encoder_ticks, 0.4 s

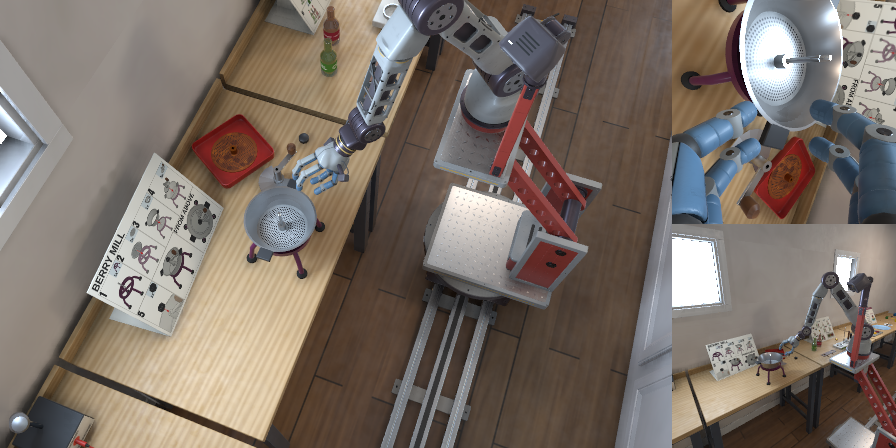R joints -45 32 133 2 -29 7, 550 401 219, 50 48 -72, 61 39 68, 44, tips 19 -30 147, 18 30 147, -18 30 147, -18 -30 147. Torso joints 596. Base. Camera 155 1130 1703, 17 -39 -91, -94 -35 -2
1533,2415,3560,2070,1719,2131,44,19,-30,147,18,30,147,-18,30,147,-18,-30,147,596,0,0,2048

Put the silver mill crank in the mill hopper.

1639,2420,3470,2074,1887,2301,44,19,-30,147,18,30,147,-18,30,147,-18,-30,147,596,0,0,2048
